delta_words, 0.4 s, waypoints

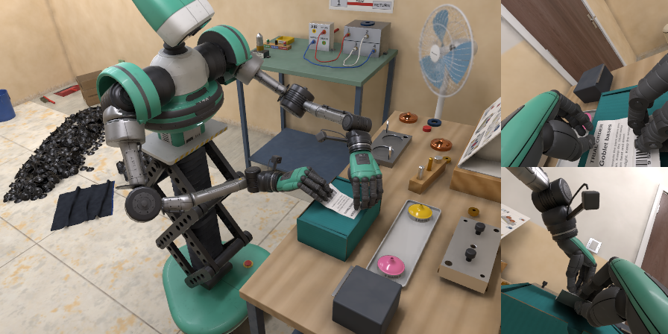R 156 688 867, 82 47 -33, 37 -87 -31, 0, tips 15 39 124, 21 49 125, 4 50 125, -12 47 122, -28 49 110. L 229 690 810, -1 95 -30, 4 31 95, 4, tips 15 -37 124, 21 -57 126, 4 -56 125, -13 -57 122, -28 -59 109. Base. Camera 1651, -5 56 83, 100 9 0

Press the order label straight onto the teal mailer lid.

R right 0 tipaway 0t502513496i500495498m500496498r500500500l500500500 L left 2 down 11 near 2 tipaway 0 open 1t500500499i500500500m500500500r500500500l500499500 B500500500
